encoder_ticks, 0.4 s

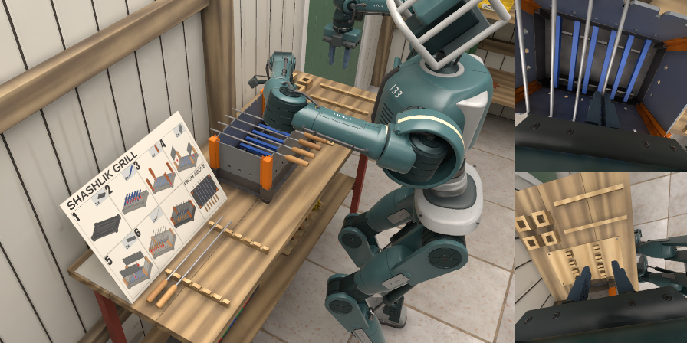R joints 105 89 -89 129 -79 103 -35, 308 -360 218, 0 0 -100, -97 24 0, 38. L joints 102 3 -103 85 103 -80 65, 429 -60 149, 0 1 -100, -24 -97 -1, 4. Torso joints 355. Base. Camera 161 1125 1041, 20 -72 -67, -96 -28 0
3243,3057,1039,3514,1147,3215,1655,38,3205,2081,878,3012,3218,1143,2790,4,355,0,0,2048

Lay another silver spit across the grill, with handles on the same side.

3243,3057,1039,3514,1147,3215,1655,38,3204,2081,879,3012,3218,1142,2785,37,355,0,0,2048
